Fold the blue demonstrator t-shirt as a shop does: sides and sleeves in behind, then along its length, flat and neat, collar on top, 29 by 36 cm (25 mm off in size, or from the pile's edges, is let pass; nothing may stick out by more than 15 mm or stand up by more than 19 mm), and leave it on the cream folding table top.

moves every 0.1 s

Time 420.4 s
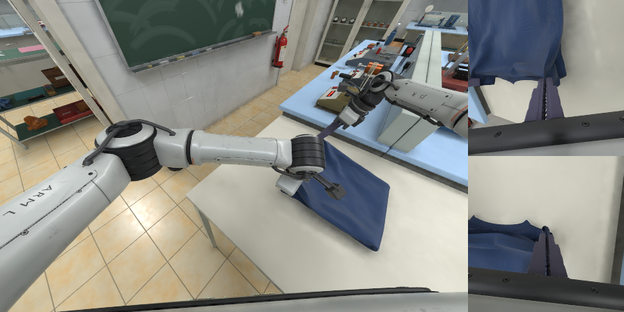C548 R594611377470594517565507575003e616538291 L555611326526588540442547434003e463547298 E497548

R491501491 L507502510
R492502492 L506503508
R495508495 L503507505
R498513499 L500511501
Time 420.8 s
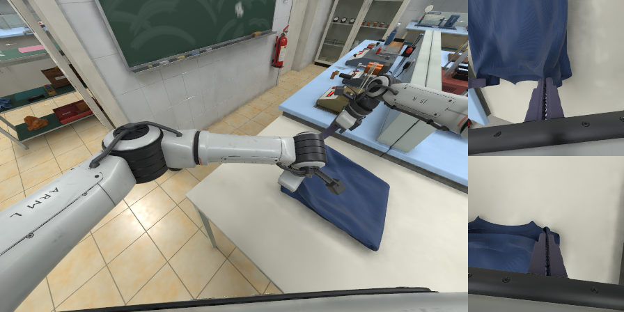C548 R591613374470594517566507575003e619538288 L558613330526588540442547434003e465548298 E497548

R500516501 L499515500
R501516502 L498516499
R502515504 L497515497
R504514505 L495513495
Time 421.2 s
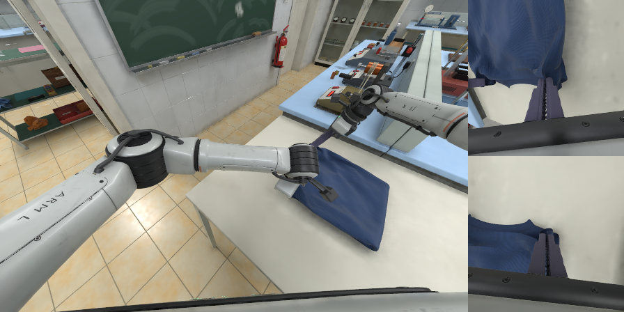C548 R591620375470594517565507575003e617541290 L556620329526588540442547434003e465551297 E497548

R506512507 L494512495
R506511508 L494512495
R506509508 L495509494
R506506507 L495506494
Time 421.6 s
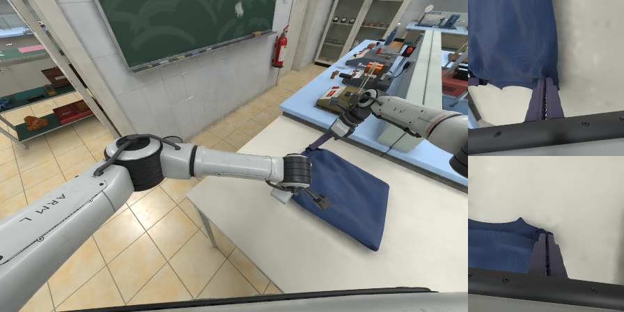C548 R594625378470594517565507575003e612545293 L554624326526588540442547434003e463554297 E497548

R507504507 L495505494
R506504507 L495504494
R503502504 L497502496
L499501499
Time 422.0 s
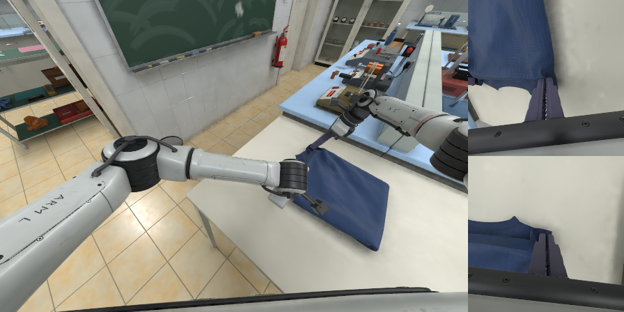C548 R596626380470594517565507575003e607547296 L552625324526588540442547434003e461555297 E497548

hold
L500500500
hold
R501500501500500500510 L499500499500500500510
R502501503500500500506 L498501498500500500506
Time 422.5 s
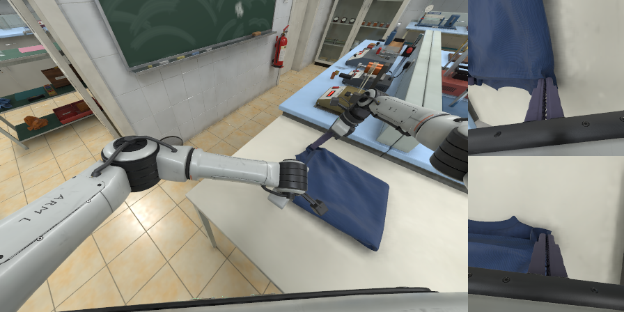C548 R596626381470594517565507575003e607547296 L552626324526588540442547434003e461555297 E497548

R502501503500500500513 L498502498500500500514
R502501503 L498502498
R502500502 L498501498
hold
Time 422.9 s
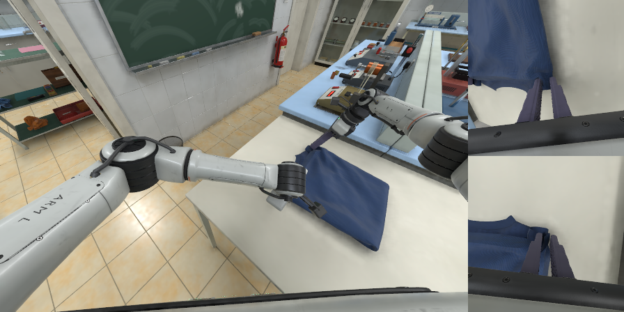C548 R597626382470594517565507575016e604547298 L551626323526588540442547434017e460555297 E497548

R501500501501500499500 L499500499499500500500
R503500503502500498500 L497500497498501500500
R505499505503500497500 L496500495497501500500
R504499506504500497500 L496499495497501500500
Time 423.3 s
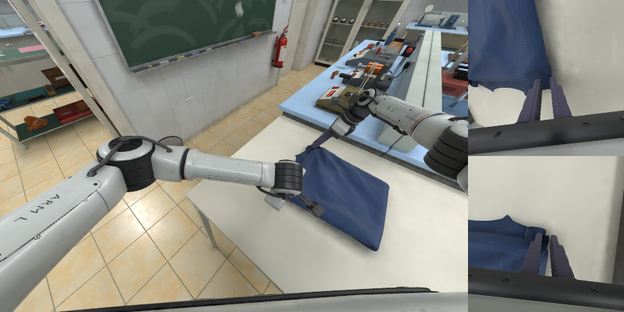C548 R598626383473594521566502575016e605547297 L550626322526589537441545433018e458555297 E497548

R504497504503503497503 L497496496497503501503
R501492501501506496500 L498491499498507502500
R499486500499508496506 L498486501498509502506
R497483499498509496500 L498483501498510502500
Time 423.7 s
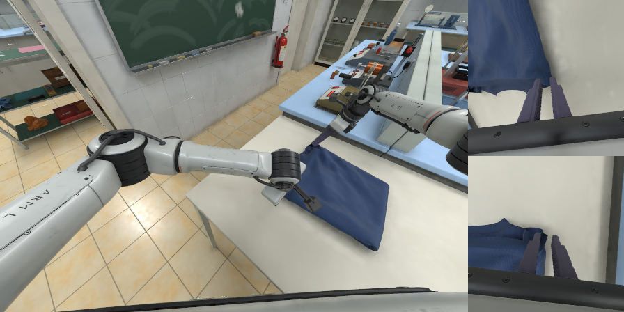C548 R599622384479595523571498570022e610543294 L549623321527591532435542437017e456552299 E497548

R497484499498509496503 L498483501498510502509
R496485499499509496500 L499484501498510502500
R497488499499510496500 L499488503499511502500
R497493499499513497500 L500493503501513502500
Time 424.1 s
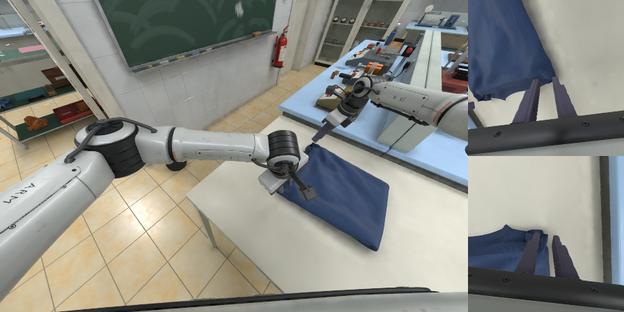C548 R597615383490597524582494557025e612537294 L548616322529592524423538449026e454548300 E497548

R497497499500515498504 L501496504502514502505
R497498499500515498500 L501497504502515502500
R497498499500515498503 L501497504502515502500
R497497499500516498500 L502497504503515502500
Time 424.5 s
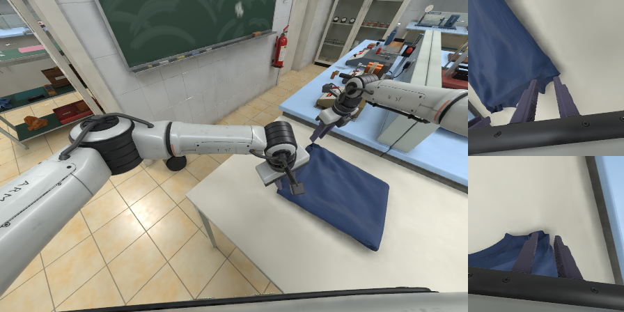C548 R596615383499597526593491537032e612535294 L549614324532593521412537470031e453546300 E497548

R497497499500516498500 L502497504503515501505
R497498499500515498500e495492502 L501498504502515501500
R497498499500515498504 L501498504502515502500
R498498499500516498500 L502497505503515502500
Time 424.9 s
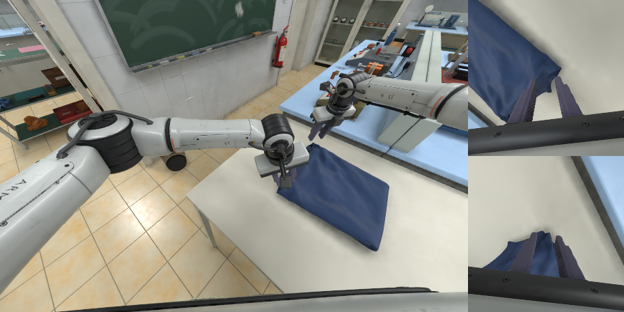C548 R595614382508597525598488514036e610532295 L550613326534593516407535492036e453545300 E497548

R498498498500516498500 L502497504503515502505
R498498498501515498500 L502498504503515502500
R497498499501515498504 L502498504502515502500
R497498498500516498500 L502498505502515501500
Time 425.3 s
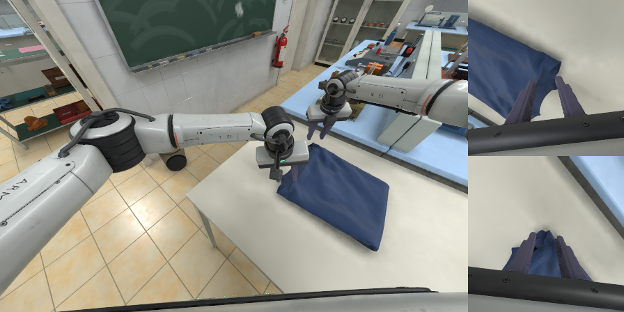C548 R594613382517596523598485490040e607531297 L550612328534593512407533515041e455544300 E497548

R497498498500516498500 L502498505503515501505
R497499498500515498500 L502499505503515502500
R498499498500515498504 L502498505503515502503
R498499498500515498500 L502498505502515502500
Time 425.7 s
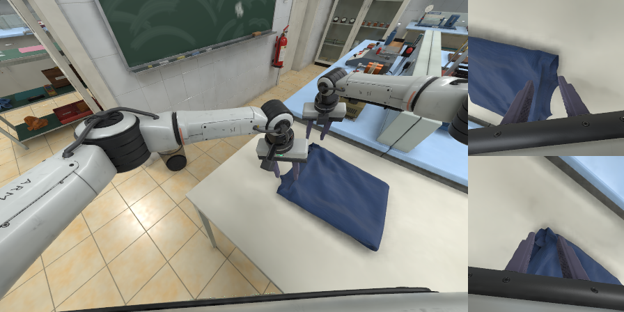C548 R592612381524595518593483467044e602530300 L551611330535594508412529538049e457544300 E497548

R497498498500515498503 L502499505502515502500
R497498498500516498500 L502499505503515502500
R497499497500516498500 L502499504502512501500
R497499497500515498500
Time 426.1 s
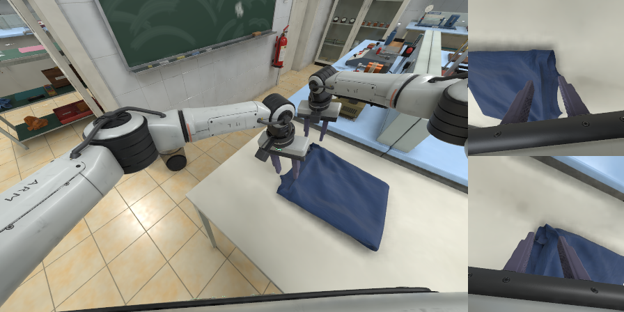C548 R591611380531594512582480446047e596531303 L552611332534594504420526554049e461544299 E497548

R497499498500515498504 L500501500501501500503
R496499498500515498500
R497499498500511498500 L500500500500500500500
R499499499500505499500
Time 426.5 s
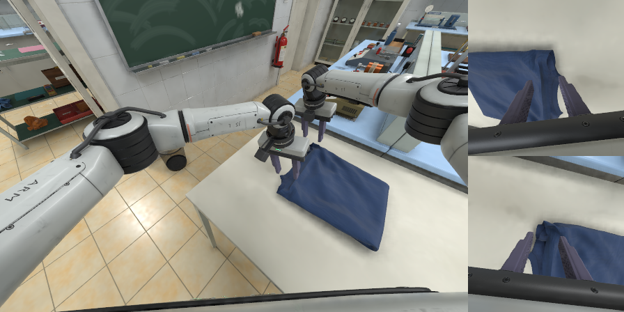C548 R590611379535594506570478432051e589532305 L552611332534594504421526555053e461544299 E497548

hold
hold
R499500500500500500500
hold
R500500500
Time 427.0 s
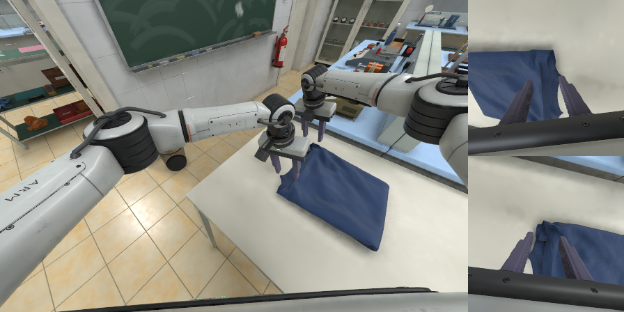C548 R590611379535594505569478431051e588532305 L552611332534594504421526555052e461544299 E497548

hold
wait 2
R503508500501500501503 L500508499501500500500
R505515500503499502504 L500516497502501500497
R506517499503499502500 L500519496502501500500
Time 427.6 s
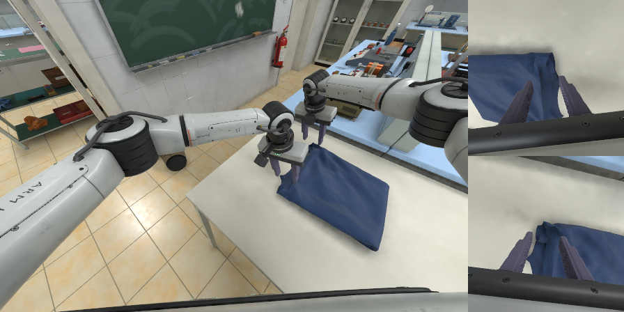C548 R591615379533594508570481431055e591533304 L552615331534594506421525556052e460545299 E497548

R505516499503499502504 L500518496502501499500
R503516500503499503500 L500518497502501499500
R503515500503499503500 L500517498502501500500
R502514500 L500515499
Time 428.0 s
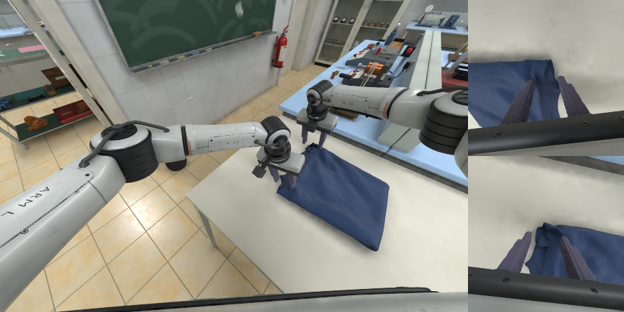C548 R593622379530595512572487431058e596535302 L552623330534594508422524558049e459549299 E497548

R500513500 L500513499
R500511501 L499511501
R500510500500499500491 L500509500500500500492
R501505499 L501506499
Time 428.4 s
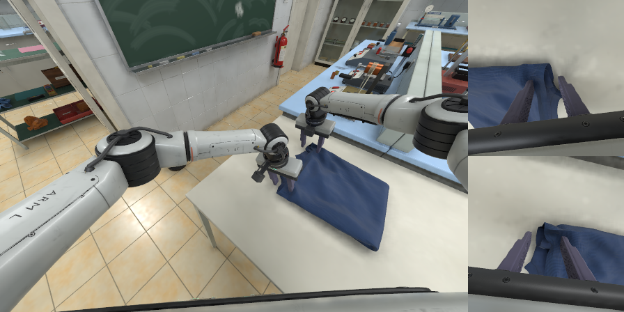C548 R593627379529595513572487432058e595538303 L552628329534594508422524558049e460552298 E497548

R502501498500500500482 L502502498500500500484
R503499497 L503499498
R504499496500500500473 L504499498500500500486
R505499496 L504499498
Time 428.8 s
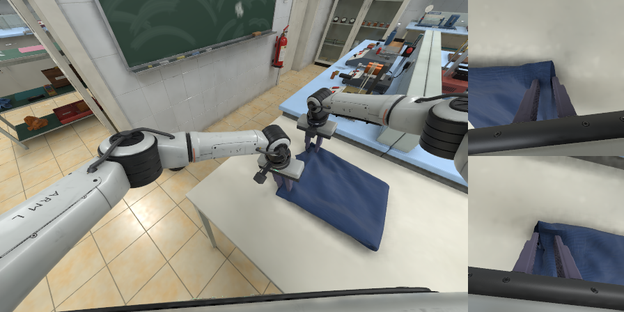C548 R594626377529595513572487432031e597538302 L554628329534594508422524558026e461552298 E497548

R504500497500500500490e504495498 L504499497500500500490
R504500497 L504499498
R504499496500500500490 L504499498500500500494
R505499496 L504499498
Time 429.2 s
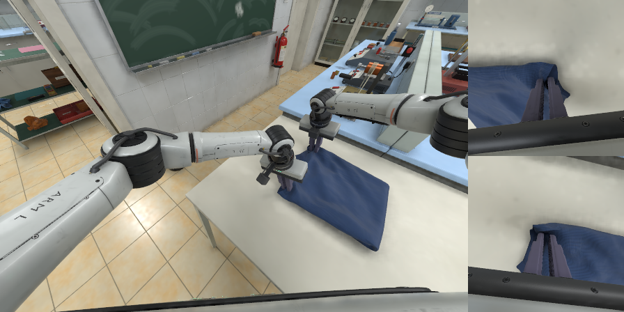C548 R596626376529595513572487432011e600536301 L555627328534594508422524558010e462552297 E497548

R504499497500500500495 L503499497500500500495
R503500497500500500495 L503500498500500500495
R503500497 L503500498
hold
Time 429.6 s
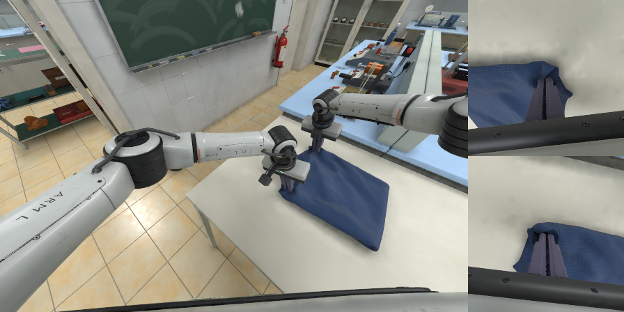C548 R598626375530595513572487432003e602535300 L557627327534594508422524558003e463552297 E497548

hold
hold
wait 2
R501501500505498503500 L500500500500499500500
R501501500511495506500 L500500500500498500500
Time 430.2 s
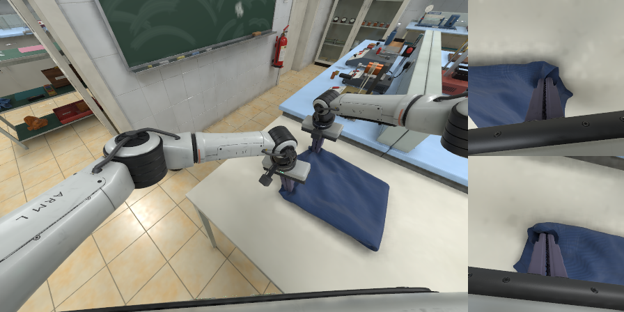C548 R598626374528595516573490432003e605535298 L557627327534594508422524557003e464552297 E497548

R502500499513494508500 L500500500500497500500
R501499500513494509500 L500500500500497500500
R500499501513494508500 L500500500500497500500
R500500501513494508500 L500500500499497501500
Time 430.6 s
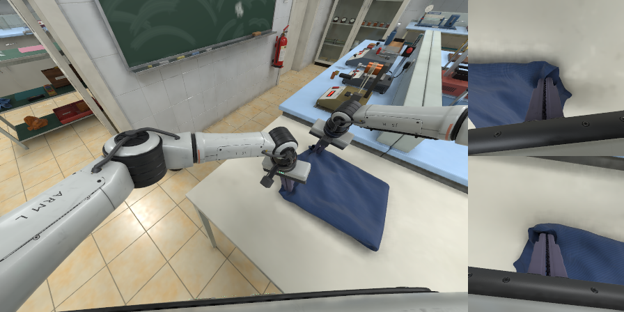C548 R598626375514592537579512440003e619534288 L557627327534594509419524554003e463551297 E497548

R500500500512494508500 L500500500499498501500
R499499500512494508500 L501500500500498500500
R498498501513494508500 L500500500500497500500
R499499501512495508500 L499500500500497501500
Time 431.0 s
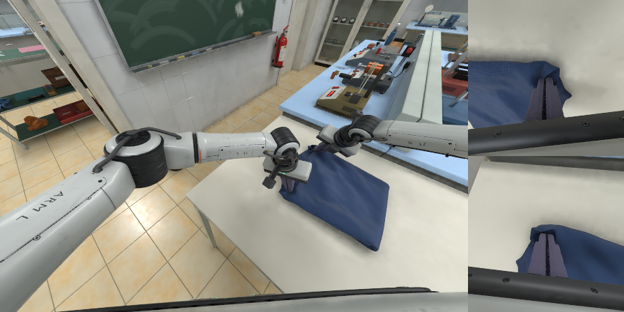C548 R598625375499584554581532451003e628536278 L557627327533594510417524551003e464551297 E497548

R499503501507497505500 L500502500
R499506502 L500505500
R500508502 L500507500
R499508502 L499506501
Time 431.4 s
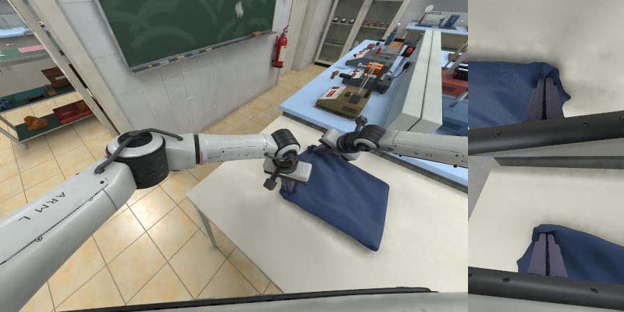C548 R597627375494580559581539456003e630538275 L557629327532594510416523549003e465552297 E497548

R496506504 L496504504500499500500
R492504507 L492502508
R489503510e491500512 L489502510500499501500
R488503511e489499514 L488501511500499502500
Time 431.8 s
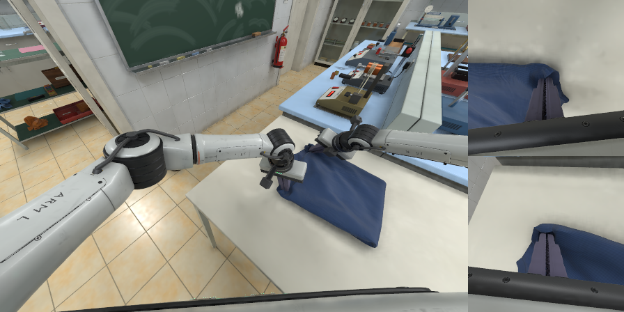C548 R594628378494580560581539456003e628538279 L554629329532594511416523549003e463552297 E497548

R487504511e489499513 L488501511500498502500
R486504511 L486501512
R485503512500500500500 L485501513500499501500
R484504513 L485501514500499501500
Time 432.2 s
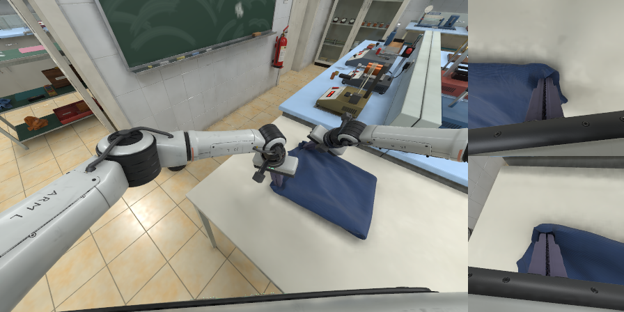C548 R589628383494580560581539456003e623539284 L548630334530595511414521547003e460552298 E497548

R484504514 L485501515500499501500
R483503515 L484501515500499501500
R482503516 L483502516500498502500
R481504516 L482501517
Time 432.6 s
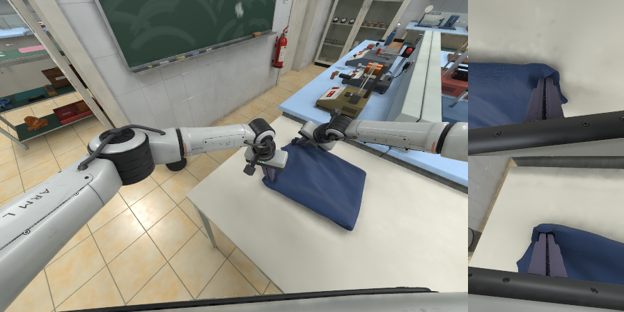C548 R581628390494580560581539456003e617540290 L541630341528595512413520545003e457551299 E497548

R481504516 L481501517500499501500
R480503517 L480501518500499501500
R479504517 L480501518500499501500
R478504518 L480501519501499502500
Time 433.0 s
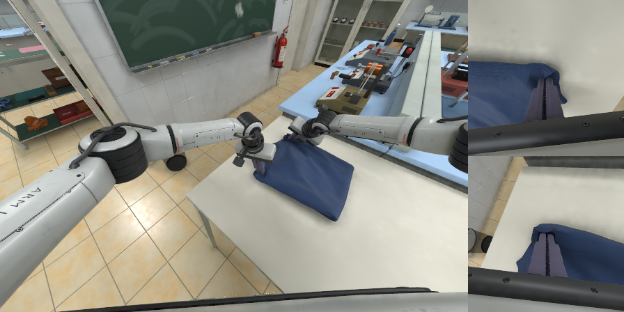C548 R573628397494580560581539456003e608542296 L532630348527596512412519544003e453551299 E497548

R478503519 L478502520501499502500
R477504520 L477502520500498501500
R476504520 L477501520500498501500
R477504518 L479501520
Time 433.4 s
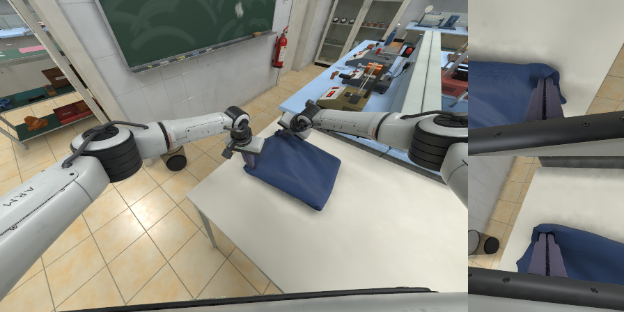C548 R563628406494580560581539456003e596545302 L522630357525596513411517542003e450551300 E497548

R485504511 L487501513
L496502505
hold
R499504500
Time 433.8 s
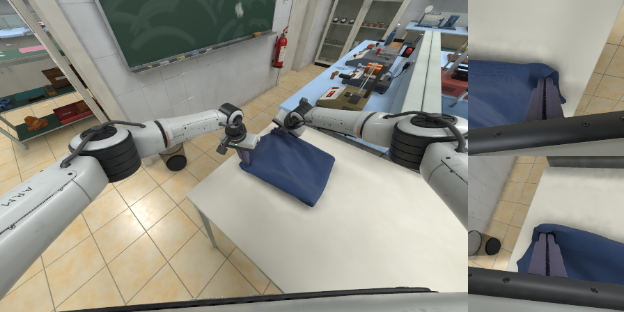C548 R560628409494580560581539456003e591547304 L519630360524596514411517542003e449551300 E497548

L500501500
hold
R500501500 L501498500
R500493500499500500500 L501491500499501500500
